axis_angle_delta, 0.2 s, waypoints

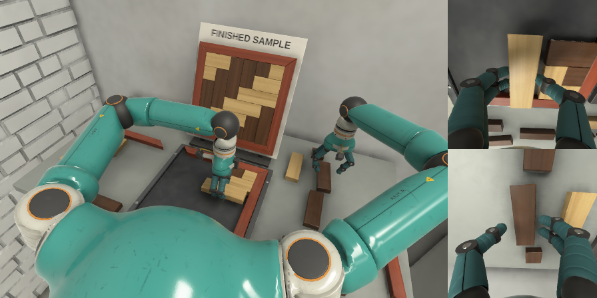R 545 -364 54, 1 0 -100, 7 100 0, 53, tips 0 -35 145, 12 35 147, -12 35 147. L 378 -36 58, -1 -1 -100, 98 -17 -1, 39, tips 0 29 145, 12 -27 147, -12 -27 146. Base. Camera -137 -122 680, 74 13 -66, 20 -98 3

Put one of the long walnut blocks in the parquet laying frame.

right position: 0.1 0.3 -0.8; rotation: -0.77 0.63 0.00 0.5; gripper: 5.3; thumb: 0.0 0.0 0.0; index: 0.0 0.0 0.0; middle: 0.0 0.0 0.0
left position: -0.1 0.1 -0.5; rotation: 0.77 -0.63 0.00 0.5; gripper: 2.4; thumb: 0.0 -1.4 -0.4; index: 0.0 1.2 -0.3; middle: 0.0 1.1 -0.3
base: 0.0 0.0 0.0
